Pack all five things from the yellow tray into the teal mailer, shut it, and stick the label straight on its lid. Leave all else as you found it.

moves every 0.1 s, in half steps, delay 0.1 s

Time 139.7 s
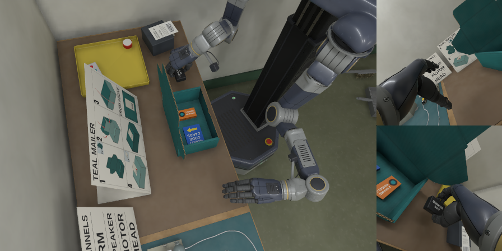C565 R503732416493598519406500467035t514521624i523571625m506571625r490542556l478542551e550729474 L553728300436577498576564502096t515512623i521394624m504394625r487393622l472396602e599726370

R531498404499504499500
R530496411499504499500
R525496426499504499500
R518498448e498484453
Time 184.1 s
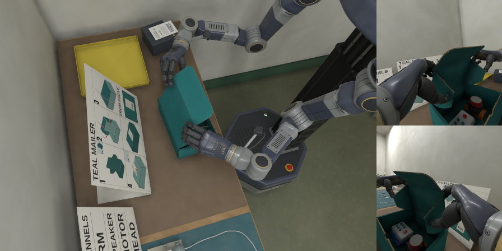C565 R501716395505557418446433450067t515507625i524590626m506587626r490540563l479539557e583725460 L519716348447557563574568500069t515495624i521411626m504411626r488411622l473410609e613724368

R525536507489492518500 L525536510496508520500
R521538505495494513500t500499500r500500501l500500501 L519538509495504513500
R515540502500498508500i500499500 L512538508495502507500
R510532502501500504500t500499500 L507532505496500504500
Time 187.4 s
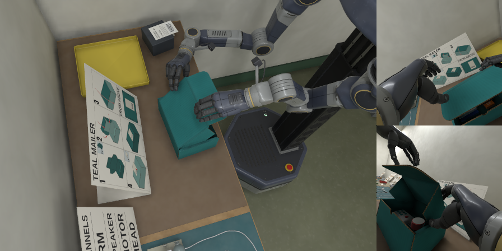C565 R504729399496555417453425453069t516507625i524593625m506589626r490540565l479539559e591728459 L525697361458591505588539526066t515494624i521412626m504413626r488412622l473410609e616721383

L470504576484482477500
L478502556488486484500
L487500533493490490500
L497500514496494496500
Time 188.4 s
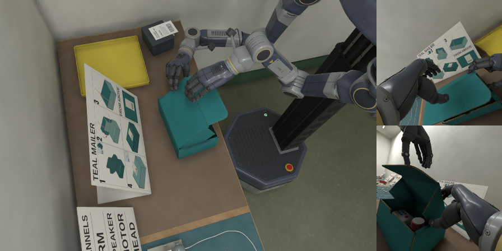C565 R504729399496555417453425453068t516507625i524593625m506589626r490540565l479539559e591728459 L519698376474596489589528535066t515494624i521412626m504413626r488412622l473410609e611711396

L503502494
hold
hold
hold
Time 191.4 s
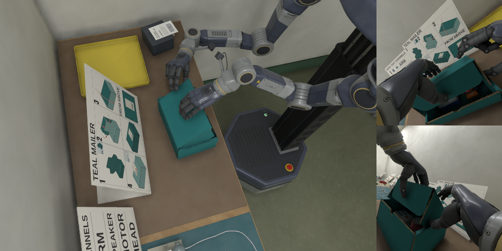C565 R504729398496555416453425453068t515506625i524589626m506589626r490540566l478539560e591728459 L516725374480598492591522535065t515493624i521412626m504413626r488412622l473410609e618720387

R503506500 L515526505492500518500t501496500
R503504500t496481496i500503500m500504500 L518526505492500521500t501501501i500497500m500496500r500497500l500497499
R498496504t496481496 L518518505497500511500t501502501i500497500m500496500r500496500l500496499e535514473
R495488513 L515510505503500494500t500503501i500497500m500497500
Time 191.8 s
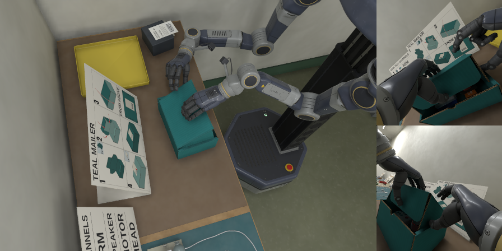C565 R504729398496555416453425453070t515505624i524590626m506590626r490540566l478539560e591728459 L518730375468594487588535533068t515493624i521410625m504410626r488411622l473410609e628725378

R483480532t498487497 L511506503506500483500t500506500i500495500m500495500r500495500l500495498
R475472550501504501500t501504501i500497500m500496500 L510504502507500478500t500505500i500496500m500496500
R486476556503514506500t503519503i500489500m500488500 L511506503508500479500t500503499r500497500
R502482555504522510500t503520503i500489500 L513510505506500483500t500504500i500497500m500497500r500496500l499497498
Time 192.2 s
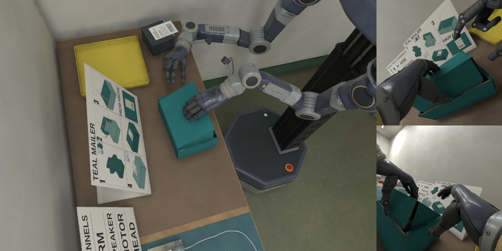C565 R500725405495555417452426453087t512489621i524592626m506592626r490540566l478539560e588727460 L521731376476597491590526534083t515501625i521402625m504402625r487405622l473404607e627724381

R515486549504528513500t502515502i500489500m500488500 L513512502505502487500t500503500
R519488545505532514500t501512501i500488500m500487500 L513514502503502489500
R521490543505532514500t500510500i500488500m500487500 L510518502503500492500i500501500m501502500
R519492545505532514500t500509500i500494500m500494500 L510520502i500503501
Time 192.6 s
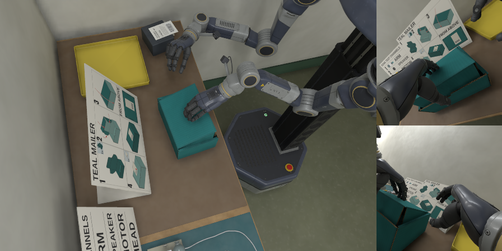C565 R501722417473556422451422461050t515511625i524577626m506575626r490540566l478539560e599729458 L523733377485599494592516535092t515504625i521398625m504397625r487401622l473404607e625723383

R519492545506532513500t500510500i500494500m500496500 L510520502500500494500i500504501m501505501
R522490545506532513500t500507500i500499500 L507518502502500493500m500506501
R522490545505532514500t500502499i499496499m500497499r500500499l501500499 L506516500i500504501m500507501
R521492543505532514500t500504500i500498500m500499500r499500500l501500500 L504512502i501503501m500507501
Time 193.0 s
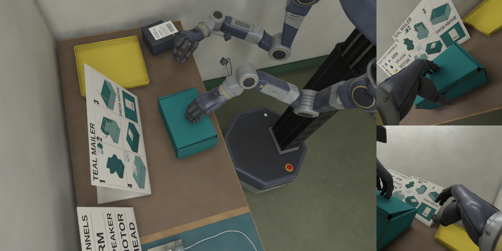C565 R504720428449556434450419470030t515523625i524568626m506567626r490540566l478539560e613730454 L524737377488599495593513535091t515505625i521400625m505397625r487401622l473405607e626724382

R519500553504528513500t500504499m500498499l500500499 L504508502m500507501
R518508567501522513500i500499500r500500499l500501499 Lm500507501
R518516581501516513500t500502500i500501500m500501500r501500500l500501500 Li500500499
R517522593501512513500i500501500l500500501 Li499500499
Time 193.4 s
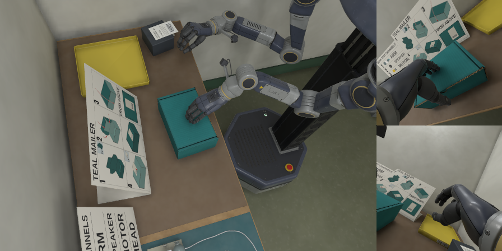C565 R507720441431551448453414478024t515527624i524566626m506565625r490540566l479539559e624728450 L525738377488599495593513535088t515505625i522402626m504400625r487401622l473405607e626724382

R518526597499510511500r500500501 L503504500m499506500
R517526598499510511500 Li500499500
R517524598499510511500 Lm500506500
R518524597499512511500
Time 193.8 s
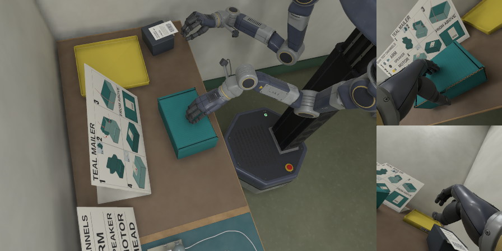C565 R510725463422544455459410482024t515527624i524567626m506567625r490540566l478539560e620729448 L525738377488599495593513535087t515505625i521402625m504402625r487401622l473405607e626724382

R518524597499512511500 Lm500505501
R517524593498510510500
R514518574500508508500
R510512553500506506500 Lm500504501
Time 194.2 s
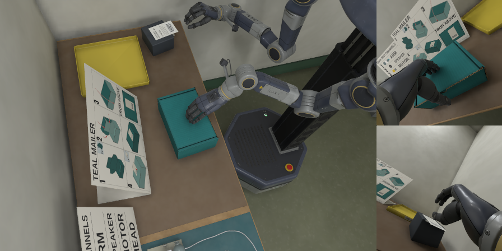C565 R513731485415536462466407486024t515527624i524567626m506567625r490540566l478539560e611730452 L525738377488599495593513535087t515505625i521402625m504403625r487401622l473404607e626724382

R506506527
hold
hold
Lm500503500
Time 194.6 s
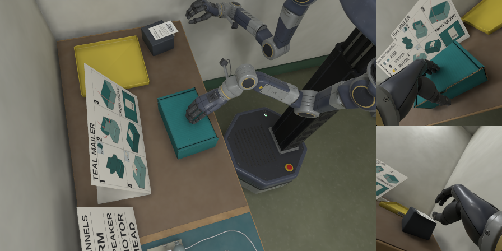C565 R514732492413534464468406488024t515527624i524567626m506567625r490540566l478539560e606730455 L525738377488599495593513535087t515505625i521402625m504403626r487401622l473404607e626724382

hold
hold
R486516499501496501500t500501500i500499500m500499500 L503488500
R470536500501490501500 L503470494501502499500t500497500i500505500m500506500r500504500l500505502
R456546499500488500500 L504454480500506500500t500489500i500512500m500511500r500512500l500512503
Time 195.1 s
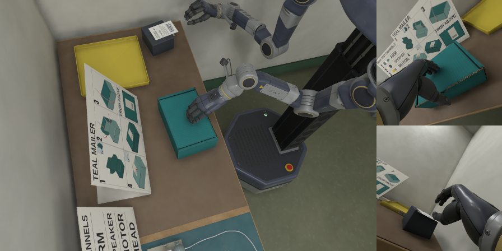C565 R512735492414534462469406486023t515528624i524566626m506566625r490540566l478539560e605730456 L525737377489599495593512535086t515504625i521402625m504405626r487401622l473404607e625724382

R448546496500488500500 L505448461500512503500i500512500m500512500r500512500l500513502
R452530492500492500500e463490537 L509456432501518504500t500491499i500512500m500512500r500512500l499510500
R462510488 L511468408500524506500t500491500i500512500m500512500r500512500
R474500489501500499500 L513476399500528508500t500490500i500512500m500511500r500512500l500506499e483506475
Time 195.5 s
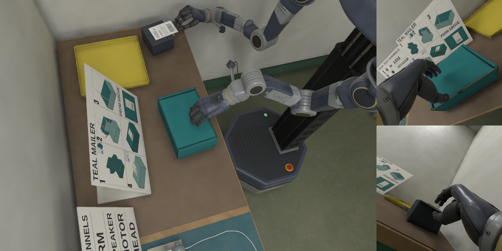C565 R501744491417534456470406485022t516528624i524566626m506566625r490540566l478539560e594728464 L526727366487599497596514525058t515492624i521418625m504420626r487416622l473421610e622723382

R482498492 L513478396500528508500t500489500i500505500m500506500r500506500l500504500e473502479
R492498497 L512480397500528508500t500490500i500505500m500503500r500505500l500504500e459496475
L510480399498528507500t500498499m500502499e445488475
L510482401498528507500t500499500m500501500l500501500
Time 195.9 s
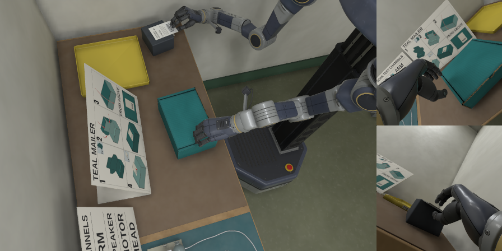C565 R497744490417534456470406484022t516528624i524566626m506566625r490540566l478539560e593728465 L528722344480598500598520503037t515480625i521427625m504428626r487426622l472426609e616724376

R503500500t499504500i500495500m500496500 L508482408500526508500t500497500m500501500r500501500
Rt499505500m500495500 L509486430500520506500t500490499i500504499m500502500
Rt500505500i500494500m500495500 L508490455500512503500t500498500i500501500m500500499
Rt500505500i500494500m500495500 L505494479499506501500i500499500m500499500
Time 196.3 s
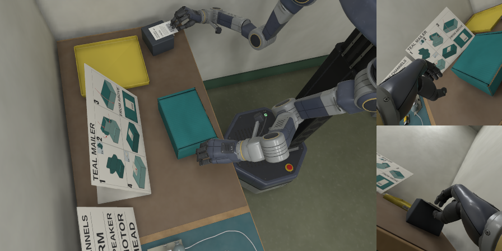C565 R497744490417534456470406484014t515532624i524561626m506562625r490540566l478539560e592727466 L529719326476597503596524486029t515474624i521431625m504430625r487428622l473426609e603720369

Rt500505500i500494500m500495500 L503498494
Rt500505500i500494500m500495500 L501500499500500500500
Rt500505500i500494500m500495500
Rt500505500i499499499m500494500
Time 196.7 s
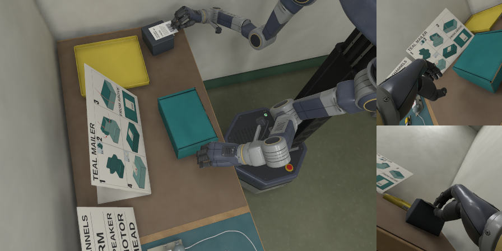C565 R498744490417534456470406484003t515538625i524555626m506556626r490540566l478539560e592727466 L530719325476597503596524485033t515477624i521429625m504429625r487428622l473426609e601719367

Rt500502500i499496499m500499500
Rt501505498i499494498m499497498r500500499l501500499
Rt501511495i498491497m499494496r500500497l501500497
Rt502516493i497489496m499491495
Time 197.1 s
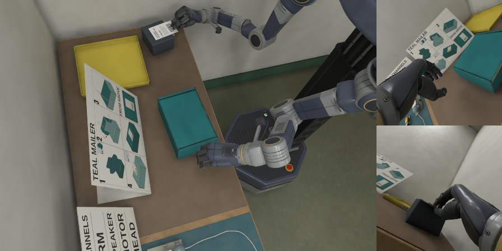C565 R498743490417534456470406484000t515540625i524554626m506555626r490540566l479539559e592727466 L530719325476597503596524485033t515477624i521429625m504429625r487428622l473426609e601719367

Rr500500497l501500497
Rm500493496r500500497l501500497 L501498501
Rr500500497 L503498503
Rr500500497l500500498
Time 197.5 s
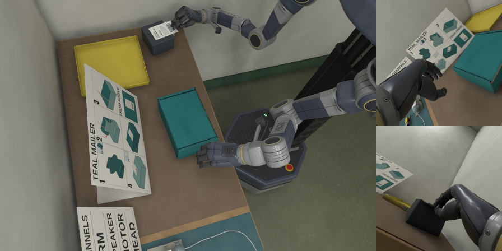C565 R497743490417534456470406484000t515541624i524553626m506554625r490540561l479539555e592727466 L530719325476597504596524485033t515477624i521429625m504429625r487428622l473426609e601719367

Rr500500497l500500498
Rl500500498
hold
Rr499501498l500501499
Re511500509
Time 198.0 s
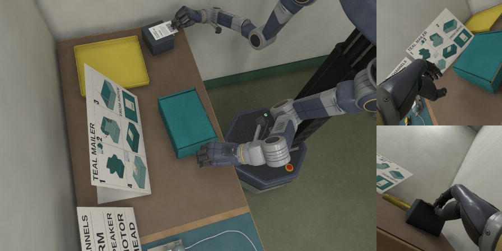C565 R497743490417534456470406484000t515541624i524553626m507554625r491540558l479539553e592727466 L530719325476597503596524485033t515477624i521429625m504429625r487428622l473426609e601719367

Re519502515
Rr500502499l500501499e518502516
Re516500515
Re516500515
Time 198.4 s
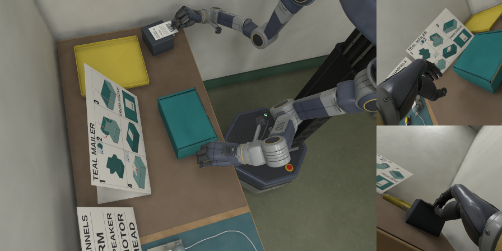C565 R497743490417534456470406484000t515541624i524553626m507553625r490541557l478541552e595728468 L530719325476597503596524485033t515477624i521429625m504429625r487428622l473426609e601719367

Re516500515
Re515498516
Re515498516
Re515498516
